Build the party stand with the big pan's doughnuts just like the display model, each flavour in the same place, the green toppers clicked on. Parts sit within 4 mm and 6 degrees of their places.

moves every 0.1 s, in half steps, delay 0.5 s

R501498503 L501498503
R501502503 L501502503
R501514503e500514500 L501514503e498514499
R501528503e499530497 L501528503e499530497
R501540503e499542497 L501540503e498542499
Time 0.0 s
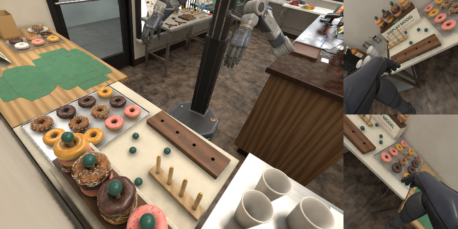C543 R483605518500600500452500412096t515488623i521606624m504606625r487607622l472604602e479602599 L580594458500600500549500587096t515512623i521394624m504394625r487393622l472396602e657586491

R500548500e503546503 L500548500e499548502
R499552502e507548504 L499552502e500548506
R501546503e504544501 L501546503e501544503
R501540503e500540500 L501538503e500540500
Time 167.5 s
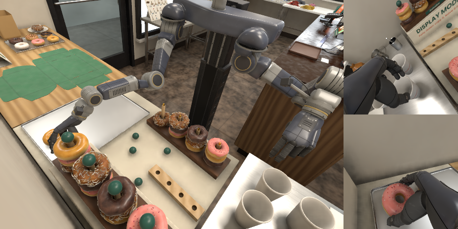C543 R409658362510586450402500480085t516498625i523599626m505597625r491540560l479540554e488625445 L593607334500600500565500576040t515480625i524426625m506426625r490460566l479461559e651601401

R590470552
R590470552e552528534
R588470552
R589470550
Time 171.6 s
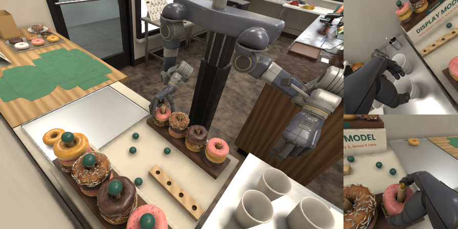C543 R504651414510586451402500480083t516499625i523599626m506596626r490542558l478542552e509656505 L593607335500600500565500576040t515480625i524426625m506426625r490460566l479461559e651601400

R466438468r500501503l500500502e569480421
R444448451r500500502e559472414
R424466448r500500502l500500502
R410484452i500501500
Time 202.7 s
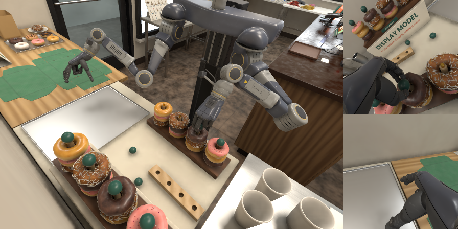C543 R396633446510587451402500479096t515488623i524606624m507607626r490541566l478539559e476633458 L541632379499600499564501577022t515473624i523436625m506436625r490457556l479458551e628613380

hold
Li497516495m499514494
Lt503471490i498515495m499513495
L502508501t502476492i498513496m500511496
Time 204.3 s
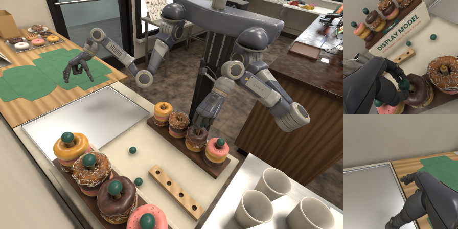C543 R396633446510587451402500479096t515488623i524606624m507607626r490541566l478539559e476633458 L541629379500600500564500577024t515474624i525436626m506436625r490457556l478458551e627610378

L501518503i499507498
L501510503
hold
hold
L499502502t501489498i499505499m500505499
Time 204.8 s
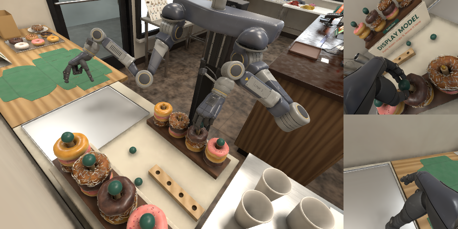C543 R396633446510587451402500479096t515488623i524606624m507607626r490541566l478539559e476633458 L541630379500600500564500577024t515475625i524436626m506436625r490457556l478458551e627610378

Lt500496499i500502499m500502499
L501502503t500501500i500499500m500499500
L502498501t500502500i500498500m500498500
L502480501t500503500i500496500m500497500
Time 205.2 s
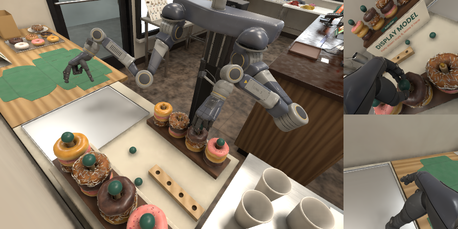C543 R396633446510587451402500479096t515488623i524606624m507607626r490541566l478539559e476633458 L541632379500600500564500577024t515475625i524436626m506436625r490457556l478458551e628612380

L497460501t500504500i500496500m500496500
L477450499t500510500i499488500m500488500r500500503l500502503
L454454494i499488500m500488500r500501504e434452443
L427478491r500502507l501502506
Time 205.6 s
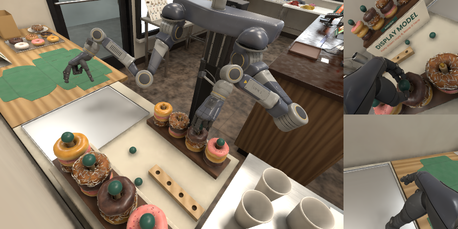C543 R396633446510587451402500479096t515488623i524606624m507607626r490541566l478539559e476633458 L541632379500600500564500577026t515476625i525435626m506435625r490457556l478458551e628612380

L407504489t500501500l500500504
L401528489r499500503l500500502
L403540488r500500502l500500502
L407548489r500500502e425508491
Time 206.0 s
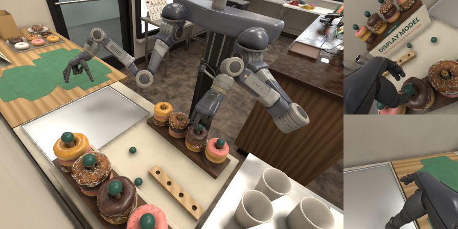C543 R396633446510587451402500479096t515488623i524606624m507607626r490541566l478539559e476633458 L538624379500600500564500577043t515483625i524426626m506426626r490457558l478459552e623608375

L409552490e430510496
L409554488r500501501l500500501e432514501
L409554488r500501501e433516506
L411556488e432516510
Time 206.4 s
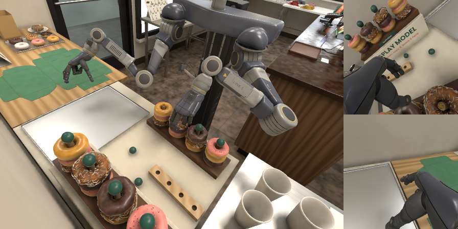C543 R396633446510587451402500479096t515488623i524606624m507607626r490541566l478539559e476633458 L518626376501600500564499577051t515486625i524420626m506420625r490459563l478460557e604603365

L414556487l501501501e435516513
L420554487e438514516
L430548490e446512516
L448536492e460508514
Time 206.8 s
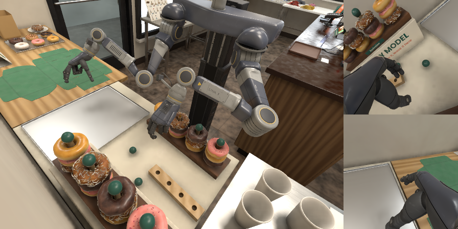C543 R396633446510587451402500479096t515488623i524606624m507607626r490541566l478539559e476633458 L498638373501600500564499577051t515486625i524420626m506420625r490460566l478460559e588605364

L468522494
L486510498
hold
hold
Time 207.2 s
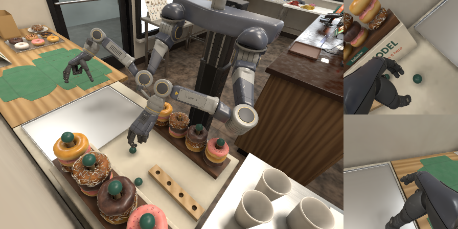C543 R396633446510587451402500479096t515488623i524606624m507607626r490541566l478539559e476633458 L479649370501600500564499577051t515486625i524420626m506420625r490460566l479461560e573607367

hold
hold
L504520499t500496500i500505500m500504500
L504542499500502500500t500495500m500505500
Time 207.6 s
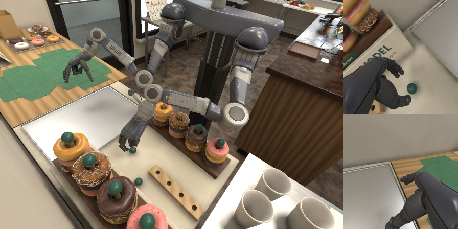C543 R396633446510587451402500479096t515488623i524606624m507607626r490541566l478539559e476633458 L472654369500600500564500577051t515486625i524420626m506420625r490460566l479461560e566608369

L504546499t500495500i500505500m500505500
L502538501t500495500i500506500m500505500
L502528501t500495500i500506500m500505500
L501518503t500494500i500506500m500505500
L502508501t500494500i500507500m500505500
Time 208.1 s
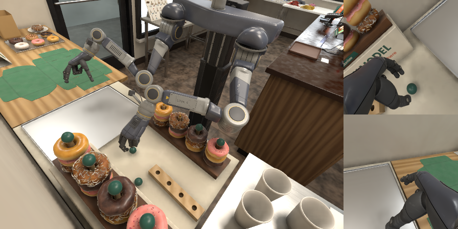C543 R396633446510587451402500479096t515488623i524606624m507607626r490541566l478539559e476633458 L472655369500600500564500577049t515485625i524421626m506421625r490460566l479461560e566609369

Lt500494500i500507500m500505500e499496497
Li500504500m500505500
Lt500499499i500501499m500505500
Lt501494498i499505498m500501499
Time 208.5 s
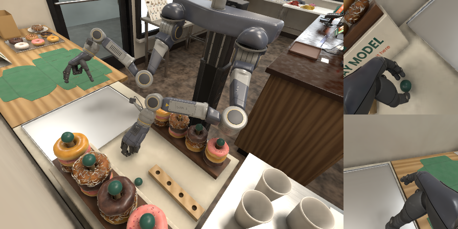C543 R396633446510587451402500479096t515488623i524606624m507607626r490541566l478539559e476633458 L473664369500600500565500576035t515479625i524429626m506428625r490460566l479461560e567614371

L502494501t501489497i499507498m500502498r500499498l500500498
L503476503t501489498i499506499r500500497
L509452505m500503499r500500497l501500497
L527434515r500500497e513476485
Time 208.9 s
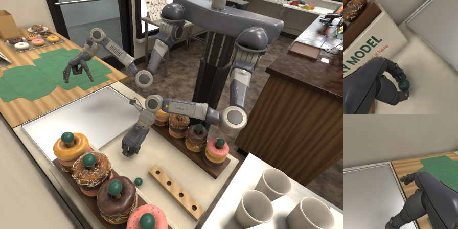C543 R396633446510587451402500479096t515488623i524606624m507607626r490541566l478539559e476633458 L473665369500600500565500576026t515475625i524434626m506434626r490460566l479461560e567614371

L546424525r500500497l501500497e527474481
L562428535m500504499r500500497e535480482
L573434540t501490498i499507498r500500497l500500498e540486486
L577440542t501489497i499508498l500499498e540488488
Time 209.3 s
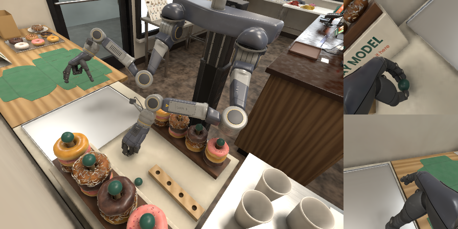C543 R396633446510587451402500479096t515488623i524606624m507607626r490541566l478539559e476633458 L473663369500600500565500576025t515474625i524435626m506434625r490460564l479461558e567613370

L579444542r500499498e539488489
L580448545r500499498l500499498e537488491
L581450547e532486491
L581450547e528482490
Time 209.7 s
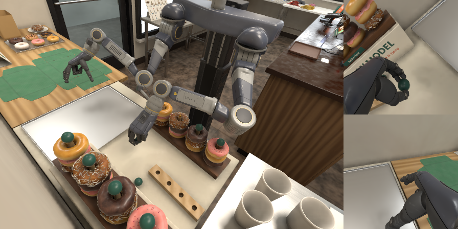C543 R396633446510587451402500479096t515488623i524606624m507607626r490541566l478539559e476633458 L481649374500600500565501576025t515474625i524434626m506434625r490460561l479461555e573608367

L580450545t502489498i499507498m500504498r499499499l500499499e530456484
L575456541e534432479
L566462538e531424483
L550472529r500499499e522436490
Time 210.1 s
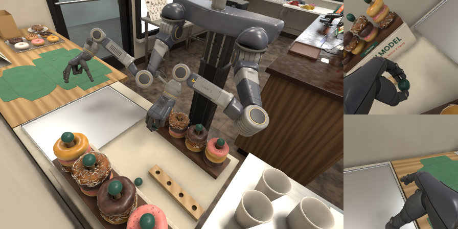C543 R396633446510587451402500479096t515488623i524606624m507607626r490541566l478539559e476633458 L498636383499600500565501576024t514474624i524435626m506434625r491459558l479460553e581606365

L532482519e521450492
L515492511e512470495
L505496504
hold
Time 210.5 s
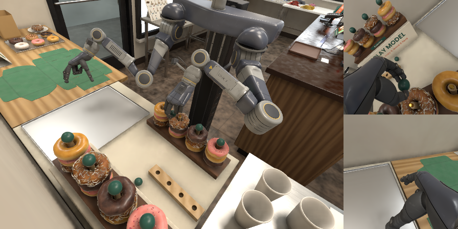C543 R396633446510587451402500479096t515488623i524606624m507607626r490541566l478539559e476633458 L515626392499600499565501576024t515474625i524435626m506435625r490459557l478459551e588597362

hold
L501514504e507490498
L499530508e504480499
L500534506e504490499
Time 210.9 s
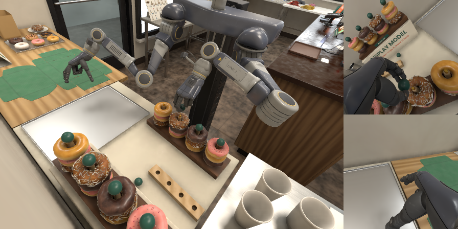C543 R396633446510587451402500479096t515488623i524606624m507607626r490541566l478539559e476633458 L522622396500600500565500576024t515474625i524435626m506435625r490458556l478459551e592586360

L501528503
L502520501
L501514503
L501508503
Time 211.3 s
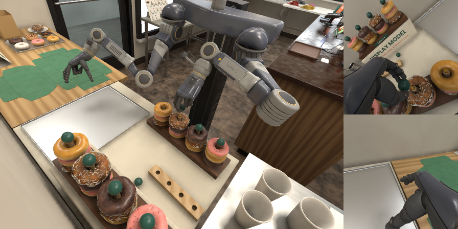C543 R396633446510587451402500479096t515488623i524606624m507607626r490541566l478539559e476633458 L522623396500600500565500576024t515474625i524435626m506435625r490458556l478459551e592585360

hold
hold
hold
L502502501t503480495i498511497m499508498r500500501l500500501
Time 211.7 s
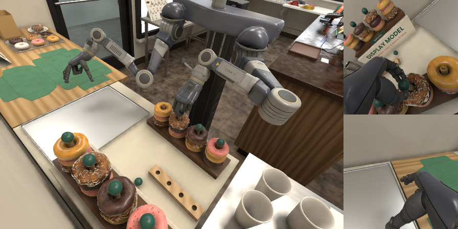C543 R396633446510587451402500479096t515488623i524606624m507607626r490541566l478539559e476632459 L522630397500600500565500576024t515474625i524435626m506435625r490458556l478459551e593584360

L502506501t505469489i497517495m499513495
L504506501t505463485i496520493m499516493
L504504501r500499499
L503506503t505465485l500500499
L503508503t504466486m500515494
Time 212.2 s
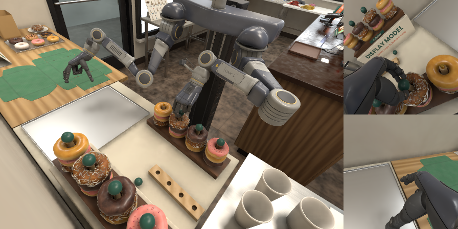C543 R396633446510587451402500479096t515488623i524606624m507607626r490541566l478539559e476632459 L522631397500600500565500576024t515474625i524435626m506435625r490458556l478459551e593585360

L503512503
L503514503t504468487i498519493m500514494
L503514503t503469488m500513494
L504516501i498518494m500513495
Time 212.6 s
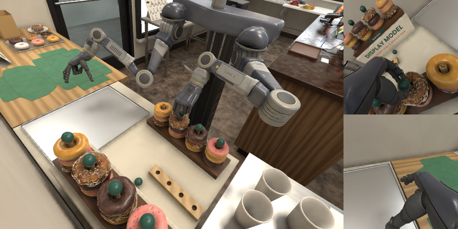C543 R396633446510587451402500479096t515488623i524606624m507607626r490541566l478539559e476632459 L522632397500600500565500576022t515473625i524435626m505436625r490458557l478459552e594586360

hold
L505514504503500499500t503467487m500513495
hold
hold
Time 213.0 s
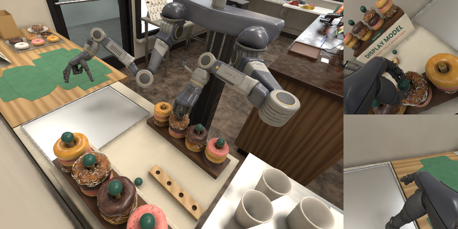C543 R396633446510587451402500479096t515488623i524606624m507607626r490541566l478539559e476632459 L522633397499600499565501576022t515472624i523435626m505436625r490457556l478459551e594586361

L502506501t503470489i497516495m500512496
L502498501t503474492i498514496m500510497
L502488501t502478493i498513496m501508497
L502480501t502480494i498512496
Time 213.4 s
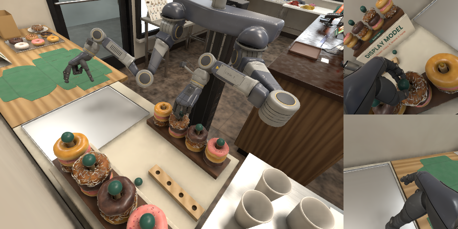C543 R396633446510587451402500479096t515488623i524606624m507607626r490541566l478539559e476632459 L522633397499600499565501576022t515473624i524436626m505436624r490457556l478459551e594587361

L503480503t502482495i498511497m500507497e498484499
L503484503t502483495i498510497
Lt502483496m500506498
Lt502484496i498509497
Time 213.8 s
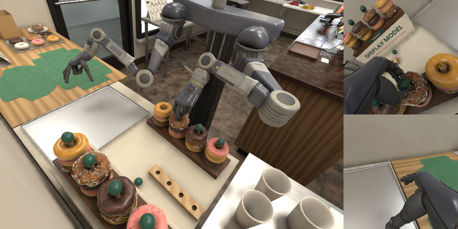C543 R396633446510587451402500479096t515488623i524606624m507607626r490541566l478539559e476632459 L522633397499600500565500576023t515473624i524435626m505436625r490457556l478459551e594587361

Li498509498
Lt502484496
L501500503t501485496m500505498
L501510503
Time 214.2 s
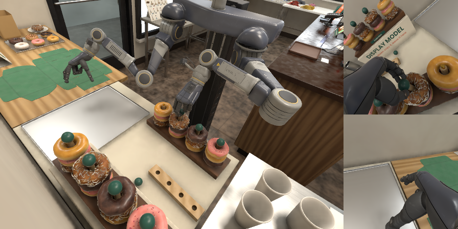C543 R396633446510587451402500479096t515488623i524606624m507607626r490541566l478539559e476633458 L523629397500600500565500576023t515473625i525435626m506435625r490457556l478459551e594584360

L501518503i499508497
L502518501t502485496
L502510501
L501504503
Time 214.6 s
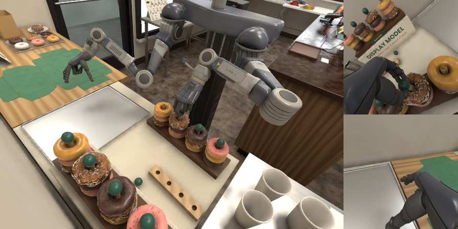C543 R396633446510587451402500479096t515488623i524606624m507607626r490541566l478539559e476633458 L522629397500600500565500576024t515474625i524435626m506435625r490457556l478459551e594584360

hold
hold
hold
L502500501t501493498i499504499m500503499
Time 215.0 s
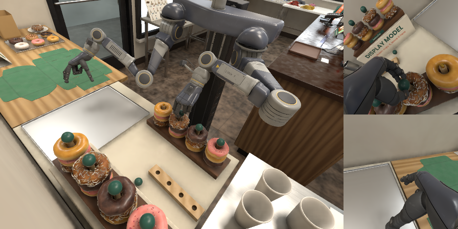C543 R396633446510587451402500479096t515488623i524606624m507607626r490541566l478539559e476633458 L522632397500600500565500576024t515474625i525435626m506435625r490457556l478459551e594586360

L502502501t499500500i500501500m500501500
Lt500501500i500498500m500498500
L501496503t500502500i500497500m500497500
L501478503t500503500i500496500m500496500
L499458497498504499500t500507500i500492500m500492500r500501502l500500501
L489450482494512498500t500510500i499488500m500489501r500502504l501503503
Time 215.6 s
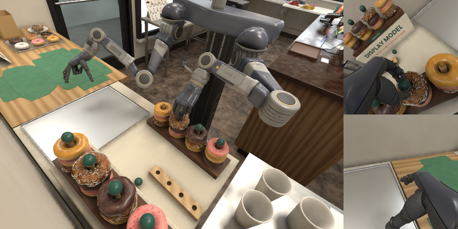C543 R396633446510587451402500479096t515488623i524606624m507607626r490541566l478539559e476633458 L522632397500600500565500576024t515474625i525435626m506435625r490457556l478459551e594586360

Re500502500 L476454463492522498500m500491500r500501503l501502505e531474502
Re500496494 L465476447490530499500r500501506l501501503e542488505
L459500437490534499500m500498500l500500502e544508506
L460520435488536498500r500501505l500500502e535516507
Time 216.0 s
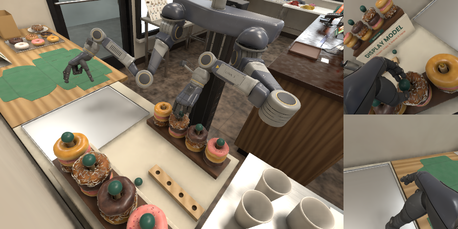C543 R396633446510587451402500479096t515488623i524606624m507607626r490541566l478539559e476633458 L522631397500600500565500576030t515477625i525432626m506432625r490457556l478459551e594586360

L463528438488536498500r500500502e527522507
L465532445488534498500r500500502l501500502e520524504
L467534447488534498500e511520504
L466536449488536498500l500500502e508518502
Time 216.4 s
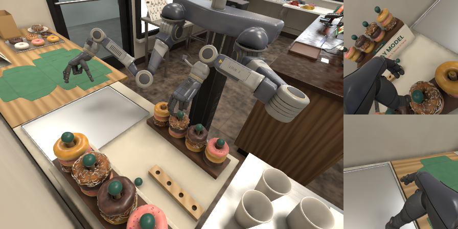C543 R396633446510587451402500479096t515488623i524606624m507607626r490541566l478539559e476632458 L519622391501600496573502568050t515486625i524421626m506421625r490459560l478461555e599581361

L468538450488536498500e499514502
L470540450488536498500l500500501
L470540450488536498500
L468540450488536498500
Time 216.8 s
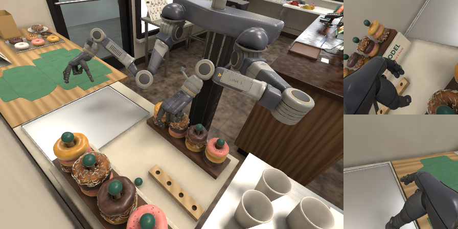C543 R396633446510587451402500479096t515488623i524606624m507607626r490541566l478539559e476632458 L509628375501599486590505543052t515487625i524420626m506420625r490460565l479461557e605585362

L466540449488536498500
L467542447488536498500e470516497
L465544445488536498500e465520497
L467544445487532500500e463526499
